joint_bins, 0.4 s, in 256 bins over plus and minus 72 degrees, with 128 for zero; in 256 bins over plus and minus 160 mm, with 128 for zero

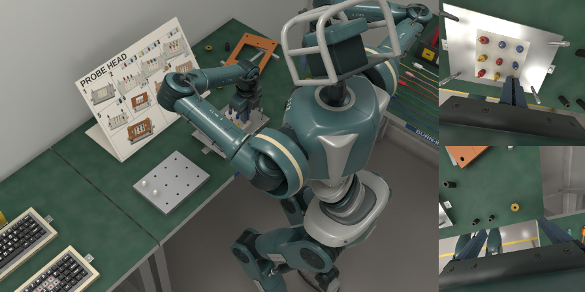R joints 61 88 -50 134 -83 98 -134, 301 -340 140, 1 0 -100, 0 -100 0, 110. L joints 106 7 -112 108 -80 67 -84, 341 -29 60, 0 0 -100, 0 -100 0, 3. Torso joints 328. Base. Camera -386 871 1357, 43 -45 -78, -74 -68 -1

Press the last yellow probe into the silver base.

128 128 128 128 128 128 128 255 128 128 128 128 128 128 128 33 129 128 128 128
